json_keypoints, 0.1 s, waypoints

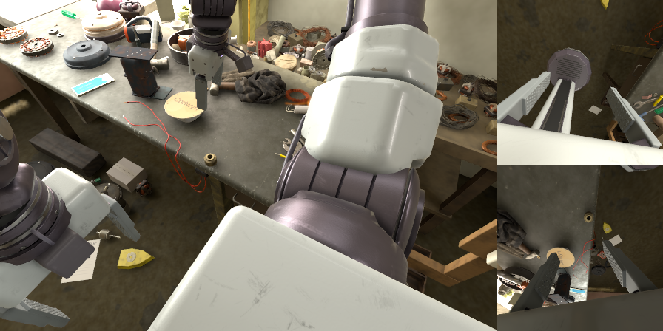R 421 -474 244, 20 -6 -98, -19 98 -9, 78. L 303 -62 288, 0 0 -100, 0 -100 0, 104. Camera 90 -69 625, 30 -54 -79, -87 -49 0
{"right": {"points": [397.3, -466.8, 361.4, 430.0, -521.4, 248.4, 411.4, -425.6, 239.3]}, "left": {"points": [303.3, -61.9, 408.1, 303.2, -123.7, 288.0, 302.9, 0.3, 288.2]}}

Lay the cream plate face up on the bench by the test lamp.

{"right": {"points": [386.7, -479.2, 341.0, 444.9, -533.1, 238.5, 411.0, -443.3, 218.9]}, "left": {"points": [303.4, -61.6, 408.2, 303.4, -123.5, 288.2, 303.1, 0.5, 288.3]}}
